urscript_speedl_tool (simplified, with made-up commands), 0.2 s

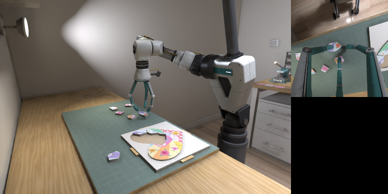R -19 307 841, -1 100 2, -27 2 -96, 50, tips 0 -31 199, 28 16 199, -27 15 199. Base. Camera 1169, -1 28 96, 100 3 0

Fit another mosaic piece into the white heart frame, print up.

speedl(in_tool([-0.005, -0.052, 0.014, -0.06, 0.03, -0.22]), a=5)
rq_move(182)
set_thumb([0.000, 0.000, 0.000])
set_index([0.000, 0.000, 0.000])
set_middle([0.000, 0.000, 0.000])
set_base([0.000, 0.000, 0.00])
